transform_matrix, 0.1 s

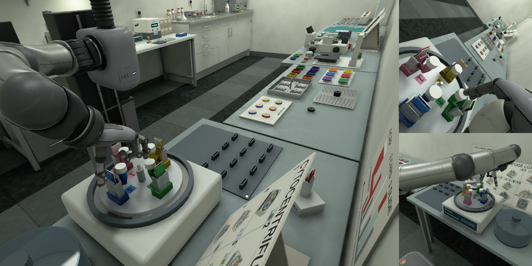R 521 -342 210, 0 -1 -100, -1 100 -1, 81, tips 12 -10 103, 19 85 106, 5 90 105, -8 34 56. Base. Camera 855 -524 489, -52 67 -52, 81 59 -5
matrix: -1.000 -0.007 -0.002 0.521 -0.007 1.000 -0.008 -0.342 0.002 -0.008 -1.000 0.210; gripper: 0.081; thumb: 0.012 -0.010 0.103; index: 0.019 0.085 0.106; middle: 0.005 0.090 0.105; ring: -0.008 0.034 0.056
base: 0.000 0.000 0.000

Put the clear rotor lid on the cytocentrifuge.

matrix: -1.000 -0.006 -0.002 0.521 -0.006 1.000 -0.004 -0.345 0.002 -0.004 -1.000 0.208; index: 0.019 0.089 0.105; ring: -0.008 0.034 0.055
base: 0.001 -0.051 0.000
